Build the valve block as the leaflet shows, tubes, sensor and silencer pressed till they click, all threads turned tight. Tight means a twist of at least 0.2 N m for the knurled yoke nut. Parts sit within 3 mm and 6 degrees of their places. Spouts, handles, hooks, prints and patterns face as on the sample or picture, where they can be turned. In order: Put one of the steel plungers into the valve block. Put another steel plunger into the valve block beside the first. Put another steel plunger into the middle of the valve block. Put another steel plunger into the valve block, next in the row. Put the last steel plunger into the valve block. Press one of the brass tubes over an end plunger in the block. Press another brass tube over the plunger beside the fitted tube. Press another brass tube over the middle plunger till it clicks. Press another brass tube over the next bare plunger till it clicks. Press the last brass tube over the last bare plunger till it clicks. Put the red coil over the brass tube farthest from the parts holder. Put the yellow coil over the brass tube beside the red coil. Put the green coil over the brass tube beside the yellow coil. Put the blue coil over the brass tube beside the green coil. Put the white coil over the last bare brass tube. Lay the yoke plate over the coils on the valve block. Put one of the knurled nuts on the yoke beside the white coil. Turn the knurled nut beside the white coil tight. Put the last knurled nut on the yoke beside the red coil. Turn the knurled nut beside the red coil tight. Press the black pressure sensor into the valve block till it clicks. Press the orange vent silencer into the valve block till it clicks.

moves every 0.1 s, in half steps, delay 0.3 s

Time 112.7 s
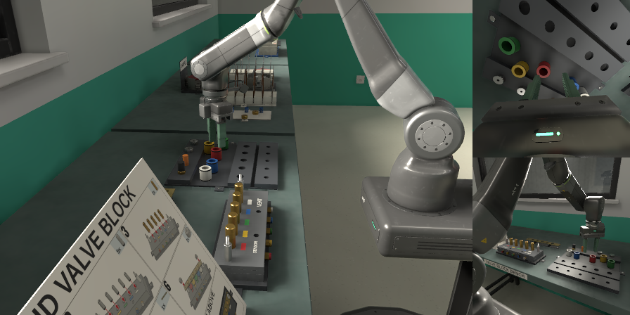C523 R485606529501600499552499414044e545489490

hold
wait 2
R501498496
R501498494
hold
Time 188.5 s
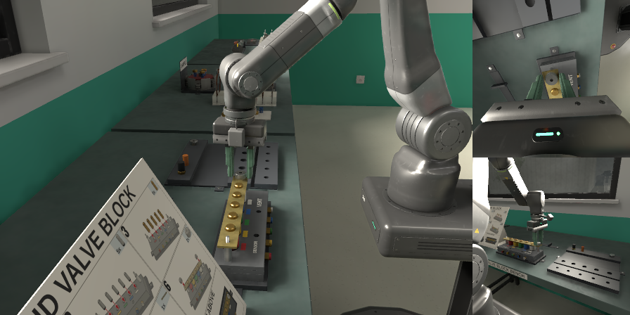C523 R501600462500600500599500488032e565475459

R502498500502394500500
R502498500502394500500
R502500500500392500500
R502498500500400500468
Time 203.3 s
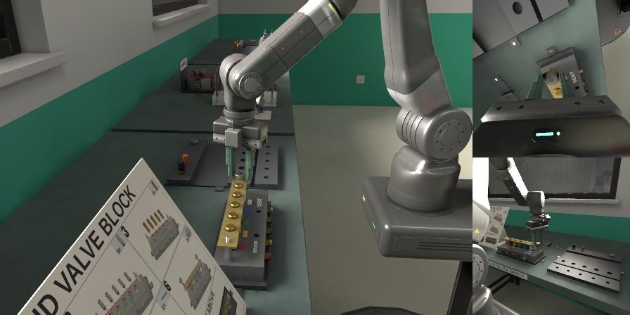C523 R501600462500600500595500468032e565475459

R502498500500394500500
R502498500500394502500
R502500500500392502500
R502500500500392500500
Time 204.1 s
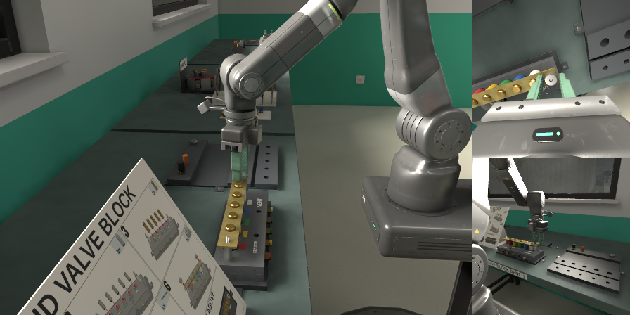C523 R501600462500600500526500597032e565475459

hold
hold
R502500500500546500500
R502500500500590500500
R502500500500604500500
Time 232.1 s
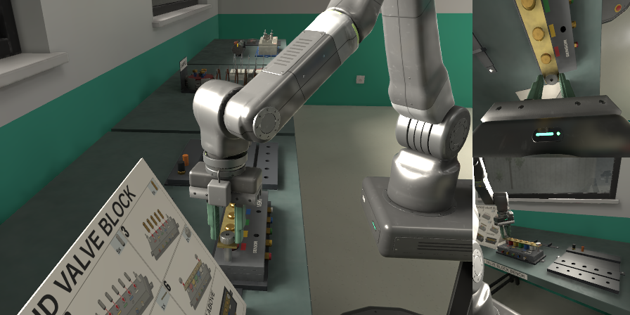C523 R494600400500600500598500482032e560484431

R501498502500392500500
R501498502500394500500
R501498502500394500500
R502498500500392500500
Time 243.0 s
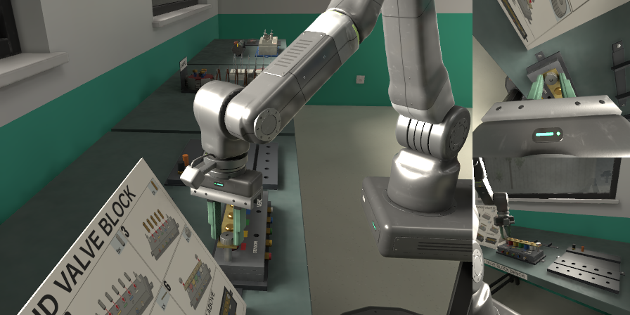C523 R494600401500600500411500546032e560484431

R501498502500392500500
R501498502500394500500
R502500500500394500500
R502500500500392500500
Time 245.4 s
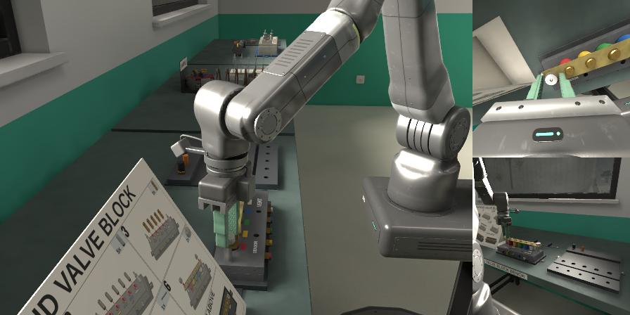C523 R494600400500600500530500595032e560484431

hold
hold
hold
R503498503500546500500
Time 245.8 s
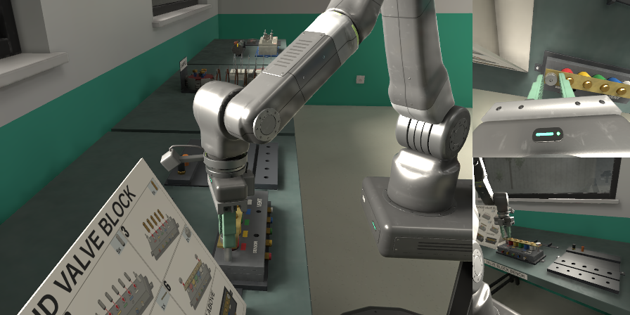C523 R494600400500600500479500598025e560484431

R503498503500592500500
R503498503500606500500
R504498501500608500500
R502498500498608500500
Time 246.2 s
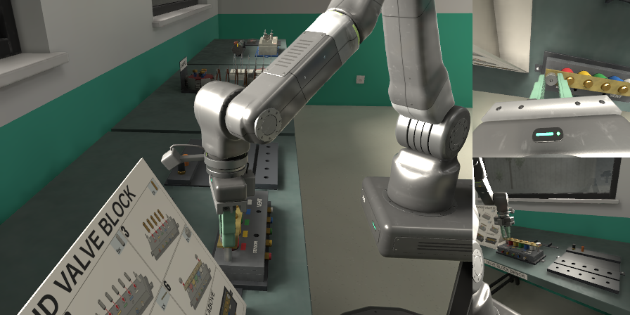C523 R494600400500600500493500600024e560484431

R502498500498608500500
R502498500498608500500
R502498500498608500500
R502498500498608500500
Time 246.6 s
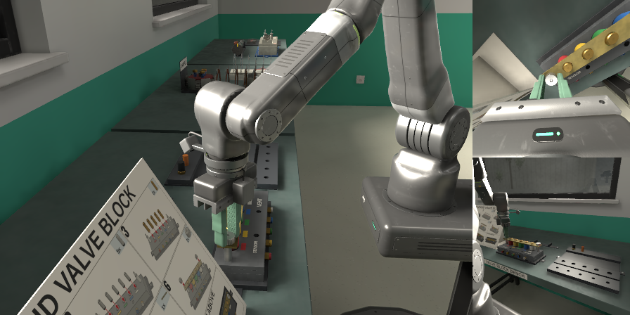C523 R494600401500600500568500573024e560484431

R502498500498608500500
R502498500498608500500
R502498500500606500500
R500498500500606500500
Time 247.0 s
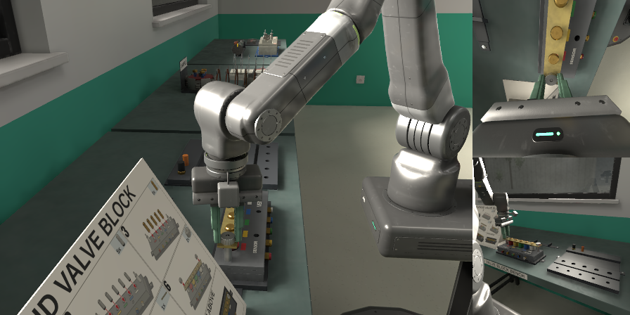C523 R494600401500600500600500499024e560484431

R500498500498608501500
R500498500498608501500
R500498500500608500500
R500498502500608500500
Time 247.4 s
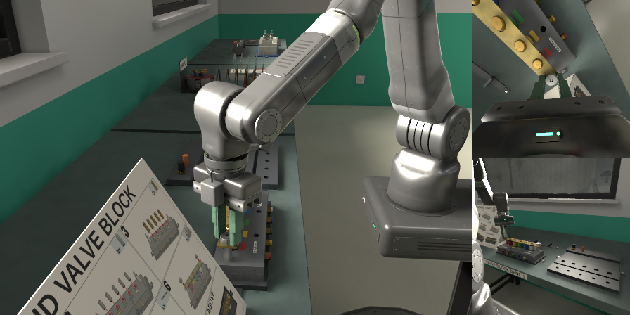C523 R494601401500600501568500426024e560484431

R500498502498608501500
R500498502500608502500
R500498502500608502500
R500498502498608500500
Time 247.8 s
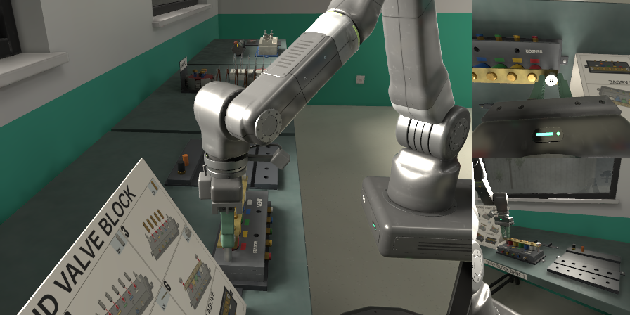C523 R494601400500600500491500400024e560484431

R500498502498608501500
R501498502500608502500
R501498502500608500500
R501498502500610500500
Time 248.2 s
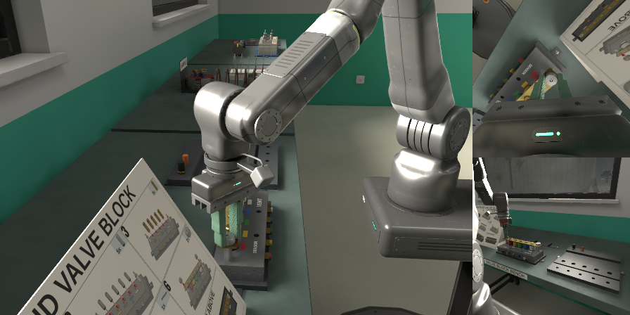C523 R494601400500600500421500439024e560484431

R501498502500602500500
R502498500500566502500
R502498500500530502500
hold
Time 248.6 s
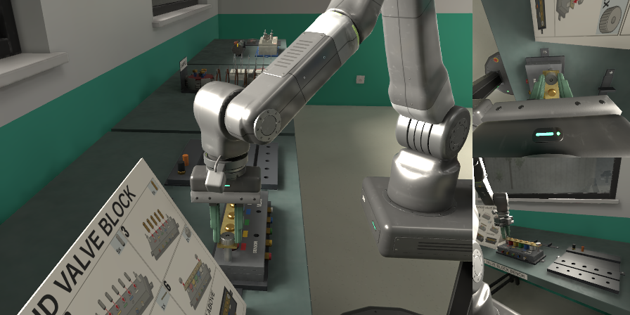C523 R494601401500600500401500516025e560484431

R501498502
hold
hold
R501498502500502500510
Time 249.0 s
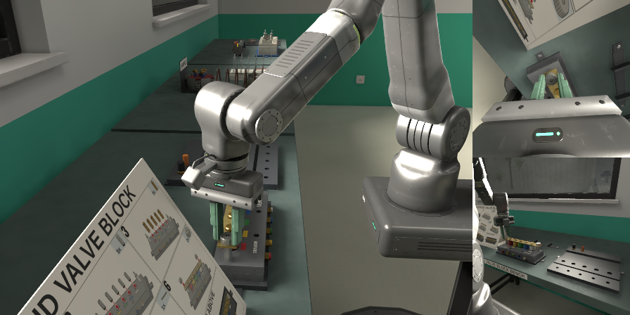C523 R494601400500600500411500545024e560484431

R501498502500502500508
hold
hold
hold
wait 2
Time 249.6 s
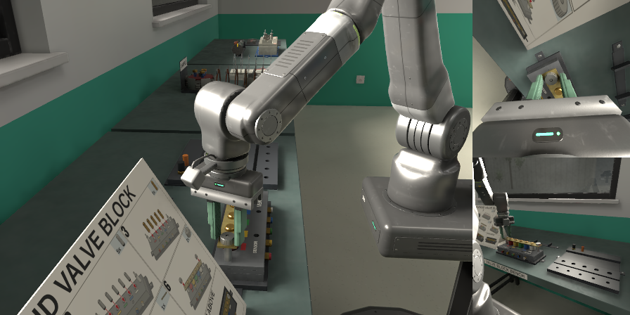C523 R494601401500600500411500546032e560484431

hold
R502486500
R501472502
R502450509500496500500
R504436519500494500500
R508448551500492500500
R512472585500488500500
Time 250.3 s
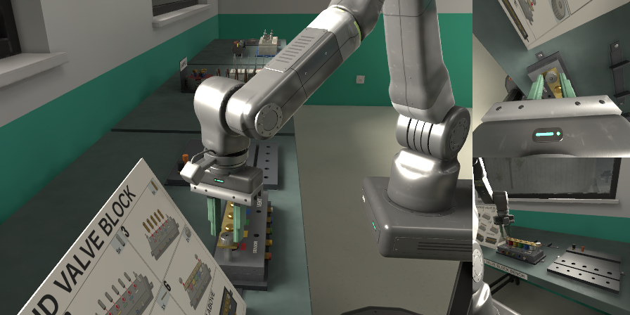C523 R494599400500600500411500546032e561483432

R513488602500488500500
R512498604500488500500
R512502604500488500500
R512502604500488500500
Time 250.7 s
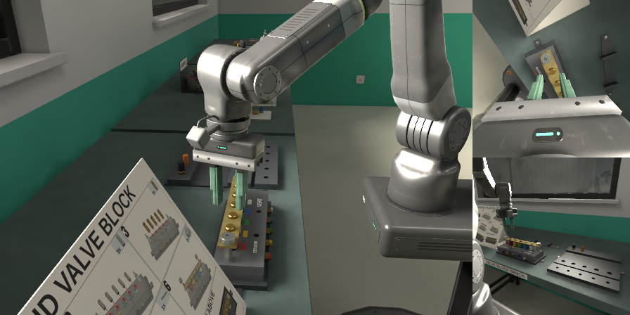C523 R495588411500600500408500540032e567477440

R512502604502488500500
R513504602502488500500
R513508602500490500500
R512516597500490500500
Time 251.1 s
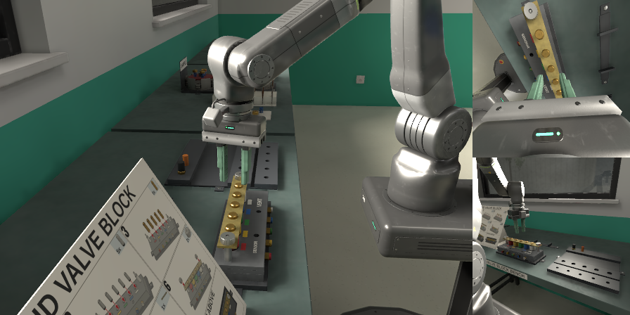C523 R497588431500600499405500532032e571474450

R509534572502490500500
R506550543502490500500
R504546519
R502532507502494499500
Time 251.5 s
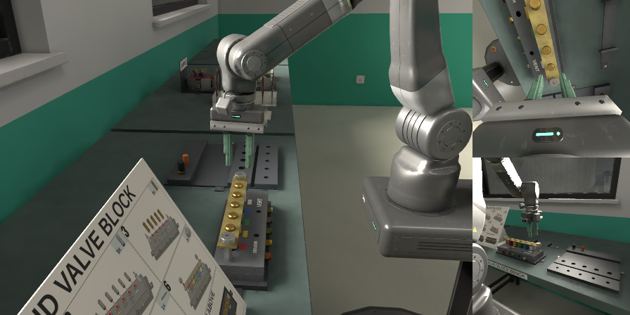C523 R500590456500600499403500523032e572472458

R502516500502480500500
R500506498500466500468
R502500500500472500500
R502500500500486500500
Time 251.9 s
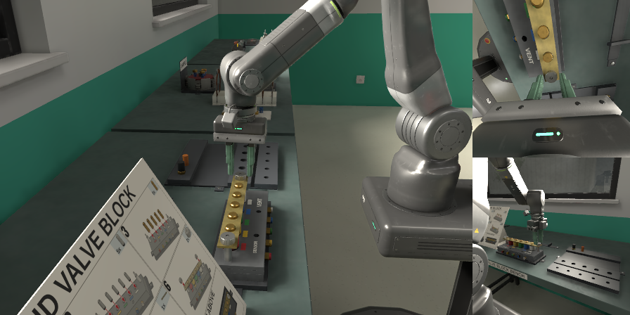C523 R501599463500600500401500517032e566474459

hold
hold
hold
hold
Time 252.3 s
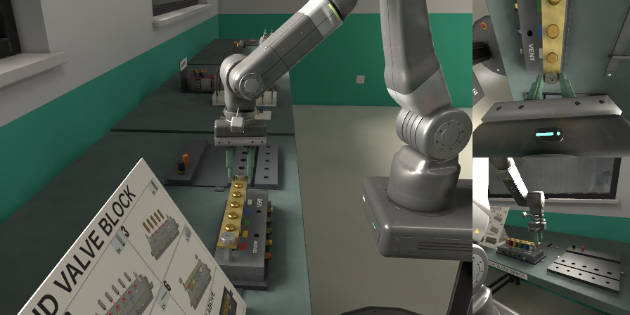C523 R501601462500600500400500498029e565475459

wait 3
R502498499
hold
hold
R502500499500540500500
R502500499500582500500
R502498499500596502500
R502498500500596502500
R504498501498598500500
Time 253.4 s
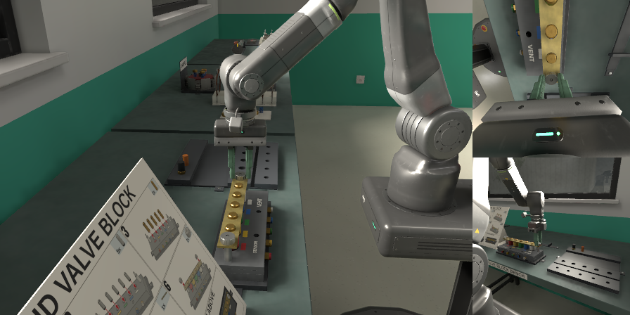C523 R501601462500600500400500510025e565475459

R504498501498592500500
R502500500500560500500
R502500500500526500500
hold
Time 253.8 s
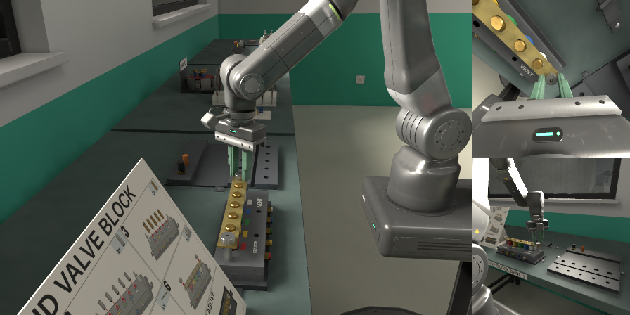C523 R501601462500600500432500573026e565475459

hold
R502498500500502500500
hold
hold
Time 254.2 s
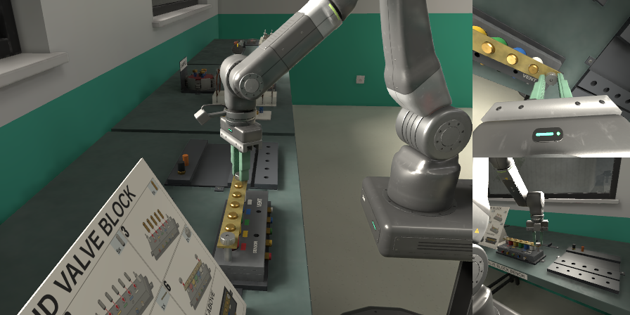C523 R501601462500600500455500589024e565475459

R502498500500502500510
R502498500500502500508
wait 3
R502500500
hold
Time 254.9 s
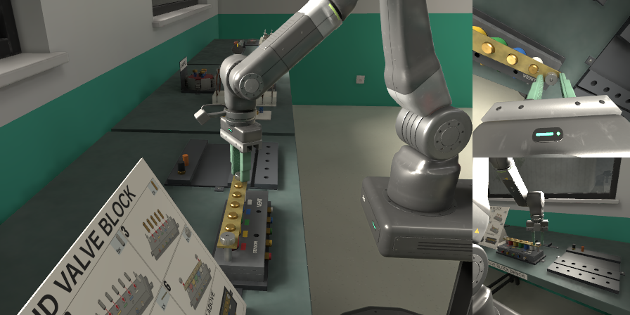C523 R501601462500600500455500589032e565475459

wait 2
R502486500
R500470500500498500500
R497450505500488500500
R490442514500476500500
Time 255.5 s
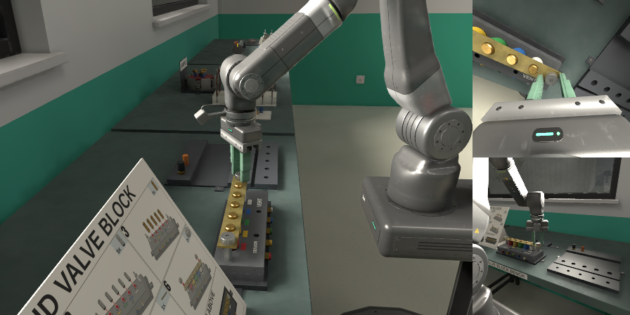C523 R501600462500600500456500590032e565475459

R471462534500468500500
R453492550500464500500
R445512559500464500500
R447518559500464500500
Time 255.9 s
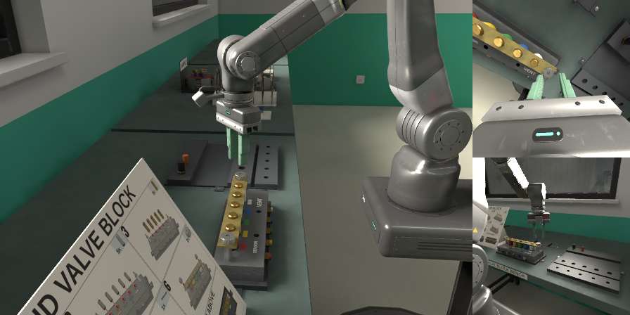C523 R499590464500600500444500583032e570472460

R447522557502464500500
R447522557502462500500
R448522555500462502500
R447520557500464502500
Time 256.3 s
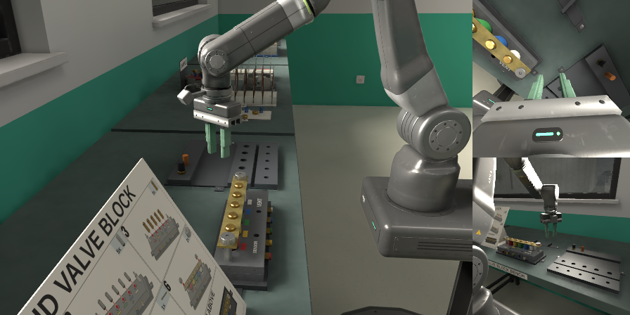C523 R486593477500600500424501565032e560476464

R449520558502464500500
R450522556502462500500
R448526553500462502500
R453526550500466502500
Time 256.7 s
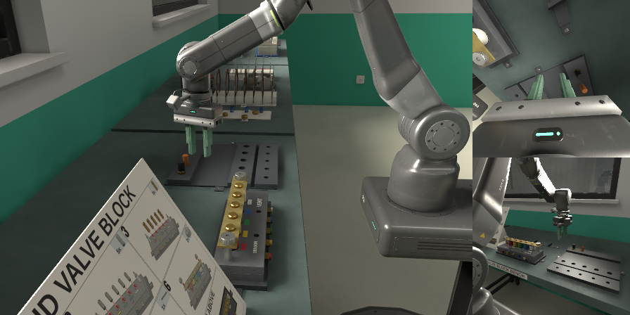C523 R476597488500600500410500543032e548483470

R468524538500478500500
R483518521502488500500
R492508508
hold
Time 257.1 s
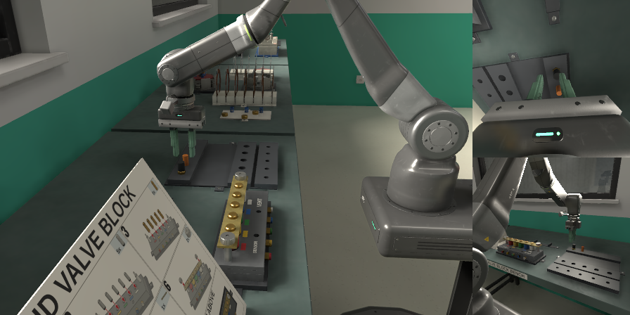C523 R463604501500600499401500515032e537492476

R502498499500500500500
hold
R500500498
R500512498
R500524498
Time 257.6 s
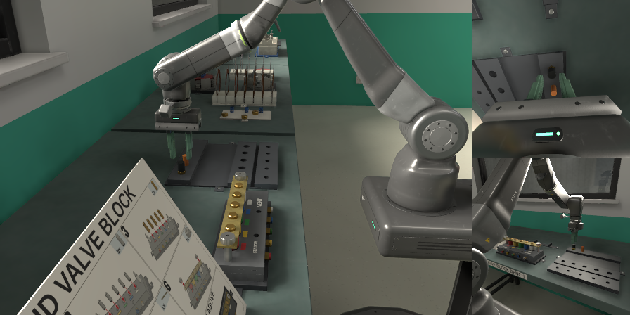C523 R462606503500600500401500511032e534495477

R502528500
R502526500500500500468
R502518500
R502506499
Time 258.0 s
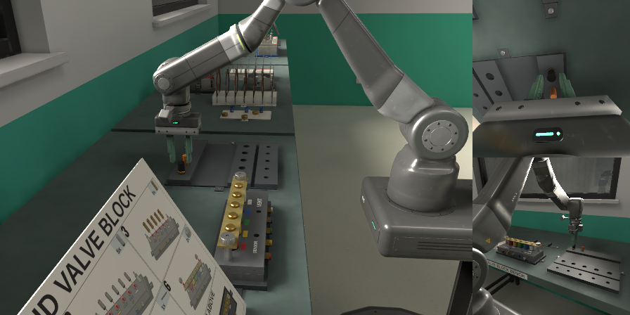C523 R461609503500600500401500511032e533496477

hold
hold
hold
R502486500
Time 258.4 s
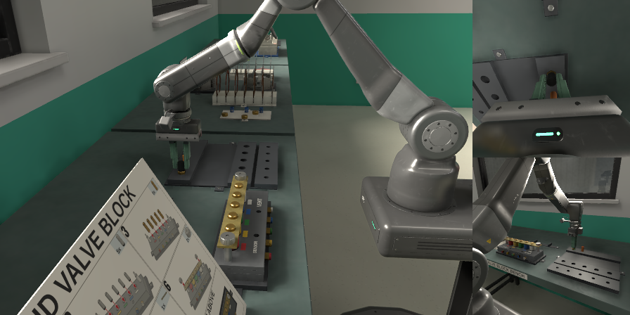C523 R461613503500600500401500511018e531498477

R502470500
R502444499
R506428491
R524434460
R540450429
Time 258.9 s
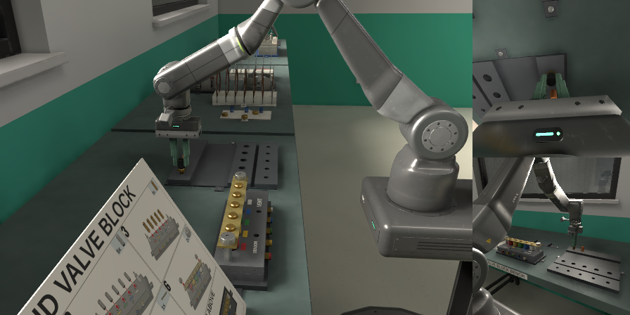C523 R461610503500600500401500511017e533497477

R550468413
R553480410
R551484409
R551486409
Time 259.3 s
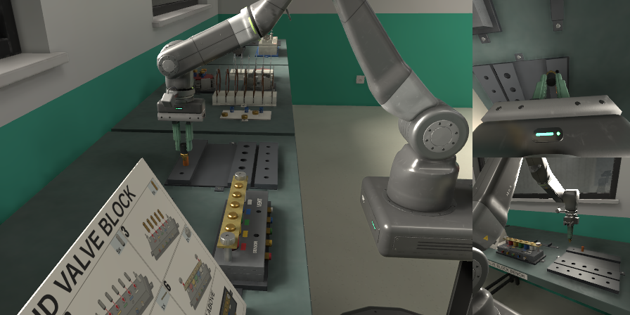C523 R466596495500600500401500511017e542488472

R553486410
R553486410
R553486408
R553488408
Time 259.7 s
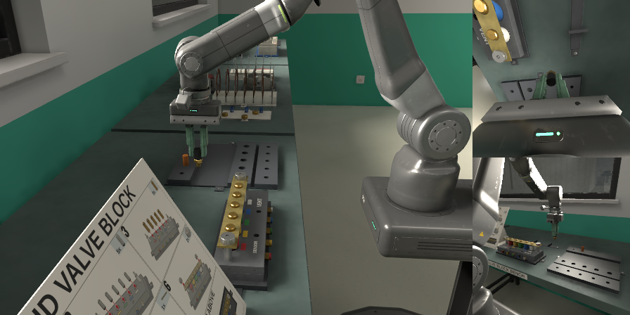C523 R477593474500600501401500511017e553481463

R553488410
R553490410
R553494410
R551498409
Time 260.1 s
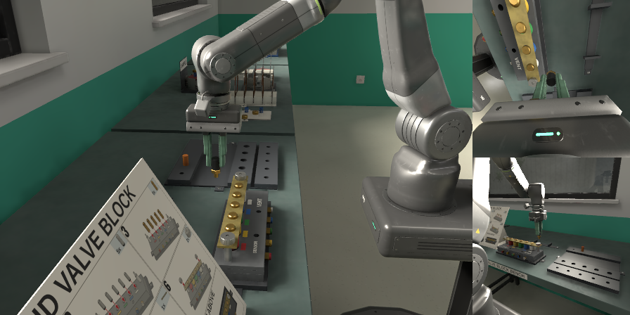C523 R489590454500600501401500511017e563476456

R550508411
R549520417
R537542439
R521560464
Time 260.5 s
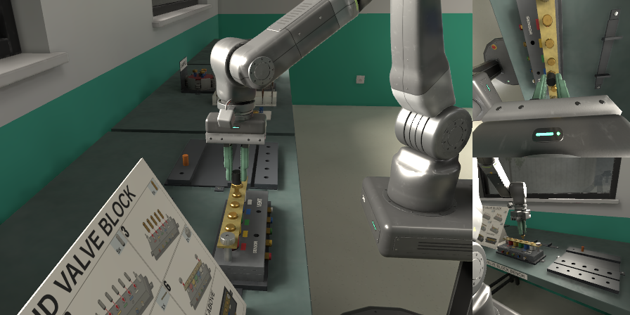C523 R498589436500600501401500511017e571473450

R508554485
R502534499
R501514504
hold
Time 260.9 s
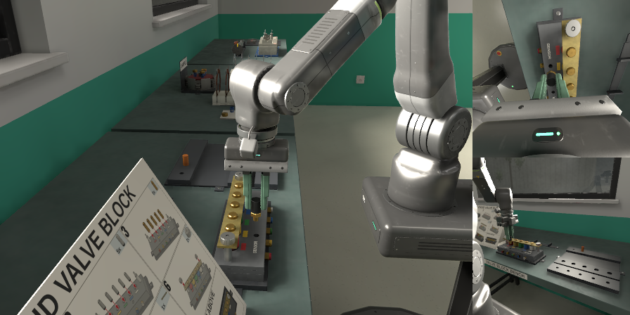C523 R508598419500600501401500511017e571475442

hold
hold
R502500500
hold
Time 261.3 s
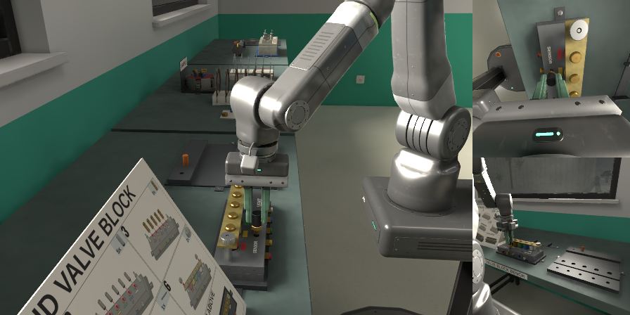C523 R508602419500600500401500511017e568477440

R501502502
R500502502
R500504500
R502506500
R501508502
R501506502
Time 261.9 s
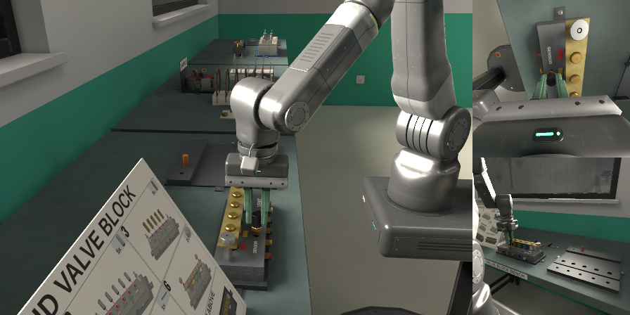C523 R508603419500600500401500511017e568477440

hold
R502500500
hold
hold
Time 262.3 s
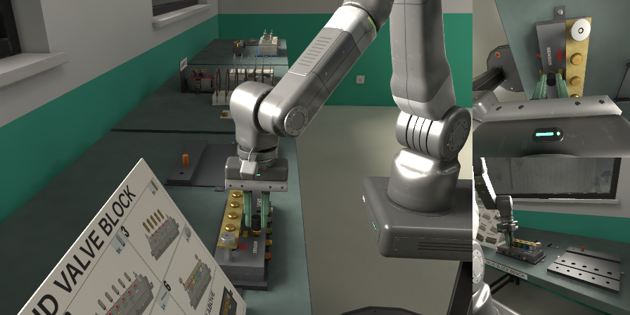C523 R508605419500600500401500511017e567478439

hold
hold
R501498502
R501498504
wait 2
R500504502
R500510502
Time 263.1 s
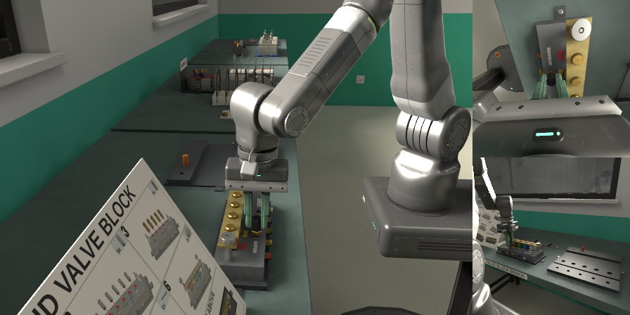C523 R508605419500600500401500511017e567478439

R501512502
R501512502500500502500
R501516502
R501522502
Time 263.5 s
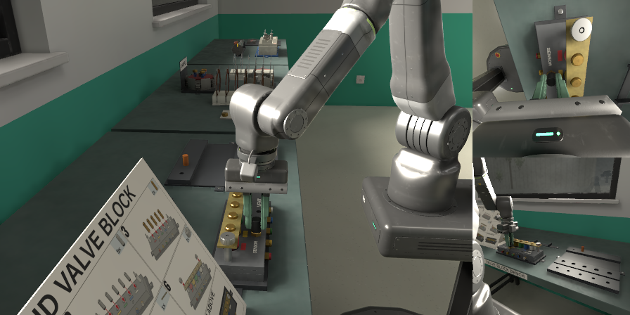C523 R508606419500600500401500511017e566478439

hold
hold
hold
R501512504
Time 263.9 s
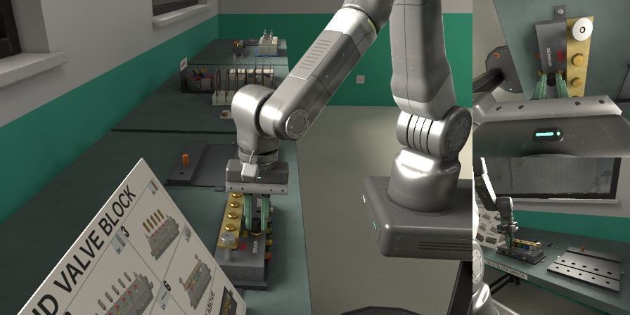C523 R508606419499600500401499511017e566478439

R501504504
R501500504
R501496504
hold
hold
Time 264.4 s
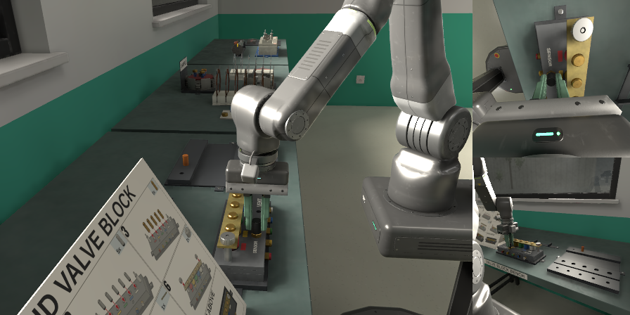C523 R508607419500600500401500511017e566478439

hold
R501494502500500500510
R501494502500500500509
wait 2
R501498502
hold
